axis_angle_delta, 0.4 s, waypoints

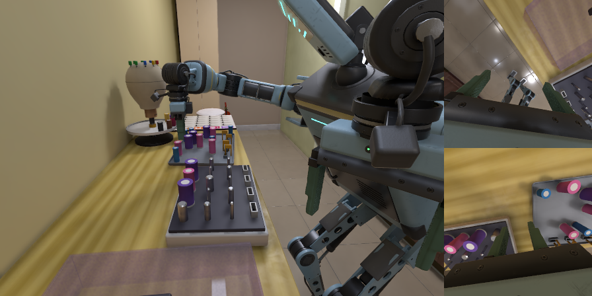R 565 -287 157, 0 0 -100, -21 -98 0, 41. L 404 331 219, 0 0 -100, 47 -88 0, 110. Base. Camera 619 498 414, -23 -90 -38, -97 26 -2

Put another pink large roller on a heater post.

right position: 1.0 -15.3 -4.1; rotation: -0.83 -0.55 -0.09 0.3
left position: 0.0 0.0 0.0
base: 0.0 0.0 0.0
